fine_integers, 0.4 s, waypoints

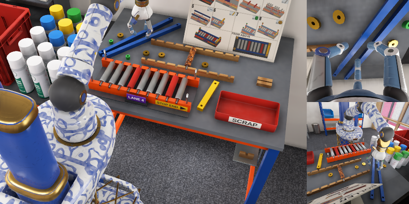R 683 18 63, -2 0 -100, 50 86 -1, 54, tips 0 -35 147, 30 17 147, -30 17 147. Base. Camera -529 -518 1077, 61 25 -75, 36 -93 -1
68289,1760,6282,-8153,-30129,49,5379,0,-3488,14664,3048,1740,14677,-3018,1716,14676,0,0,0

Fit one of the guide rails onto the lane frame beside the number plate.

68562,1900,1808,-9342,-29909,15,5394,0,-3444,14645,3060,1740,14672,-3023,1725,14670,3,1,1
